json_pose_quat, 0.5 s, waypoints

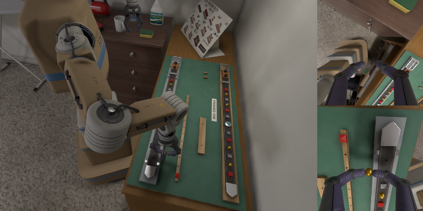R 259 -506 52, 1 -1 -100, -87 50 -1, 13, tips 0 -18 130, 0 12 130. L 308 235 213, 0 0 -100, 100 1 0, 25, tips 0 21 146, 0 -20 147. Base. Camera 102 -813 757, 23 61 -76, 95 -31 4
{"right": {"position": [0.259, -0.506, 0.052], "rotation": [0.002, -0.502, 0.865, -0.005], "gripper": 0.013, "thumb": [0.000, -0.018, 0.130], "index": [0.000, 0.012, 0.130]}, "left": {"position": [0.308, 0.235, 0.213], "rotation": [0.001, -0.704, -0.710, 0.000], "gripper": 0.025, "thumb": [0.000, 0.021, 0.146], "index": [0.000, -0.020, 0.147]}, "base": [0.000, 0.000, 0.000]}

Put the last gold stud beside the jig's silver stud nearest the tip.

{"right": {"position": [0.231, -0.467, 0.036], "rotation": [0.001, -0.502, 0.865, -0.001], "gripper": 0.000, "thumb": [0.000, -0.015, 0.128], "index": [0.000, 0.007, 0.128]}, "left": {"rotation": [0.000, -0.704, -0.710, 0.000]}}
